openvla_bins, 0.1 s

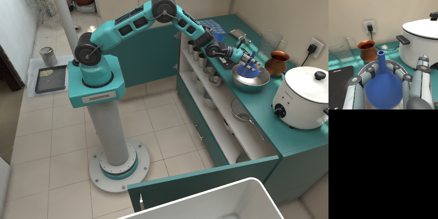R 442 -260 1136, 95 16 27, 7 73 -68, 13, tips 0 -16 122, 19 76 117, 0 12 123, -19 76 117. Camera 1093, -1 -68 -73

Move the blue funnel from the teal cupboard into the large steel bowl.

132 129 134 128 128 128 0 128 128 128 128 128 128 128 128 128 128 128 128
